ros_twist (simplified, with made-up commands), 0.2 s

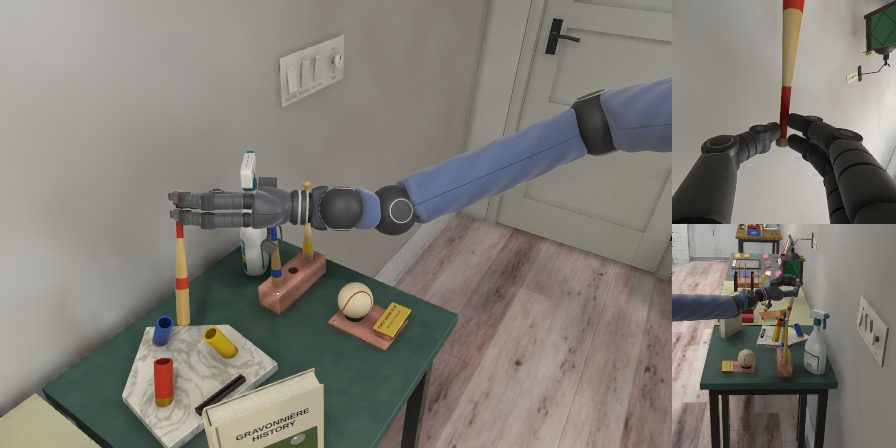R 861 -465 309, 97 22 7, -23 91 33, 6, tips 0 -15 176, 15 12 178, -15 15 178. Base. Camera 510 209 758, 12 -82 -56, -99 -15 1

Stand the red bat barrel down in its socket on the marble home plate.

twist: {linear: {x: 0.069, y: 0.136, z: -0.030}, angular: {x: 0.23, y: -0.01, z: 0.29}}
gripper: {position: 0.000}
thumb: {thumb_x: 0.000, thumb_y: 0.000, thumb_z: 0.000}
index: {index_x: 0.000, index_y: 0.000, index_z: 0.000}
middle: {middle_x: 0.000, middle_y: 0.000, middle_z: 0.000}
cmd_vel: {linear: {x: 0.000, y: 0.000}, angular: {z: 0.00}}
